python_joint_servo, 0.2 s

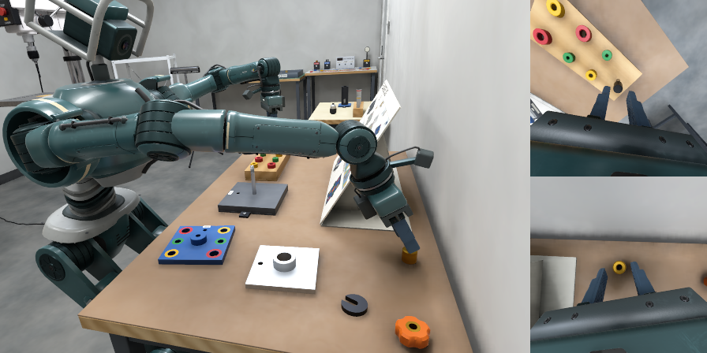R joints 100 10 -126 33 -57 53 2, 740 -175 52, 45 12 -88, 26 -97 0, 43. L joints 130 80 -118 117 -79 98 -115, 362 375 107, 0 0 -100, -50 87 0, 30. Torso joints 277. Base. Camera 658 -741 395, -27 89 -37, 96 26 -7
right.servo_j([1.741, 0.180, -2.196, 0.572, -0.995, 0.923, 0.034])
right.gripper.move(0.043)
left.servo_j([2.277, 1.403, -2.056, 2.037, -1.376, 1.707, -2.001])
left.gripper.move(0.030)
torso.move(0.277)
base.move(0.000, 0.000, 0.000)

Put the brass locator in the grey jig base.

right.servo_j([1.704, 0.154, -2.186, 0.513, -0.990, 0.924, 0.007])
left.servo_j([2.277, 1.403, -2.056, 2.036, -1.376, 1.706, -2.002])
